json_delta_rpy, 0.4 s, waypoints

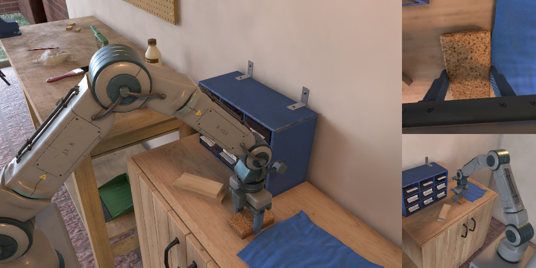R 586 -117 20, 1 0 -100, 3 -100 0, 62. Camera 146 -629 716, 43 73 -54, 86 -51 -1

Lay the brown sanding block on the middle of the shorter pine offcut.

{"arm": {"position": {"x": -1.7, "y": 3.2, "z": 41.0}, "rotation": {"roll": 0.0, "pitch": 0.1, "yaw": -2.0}, "grip": 0.48}}
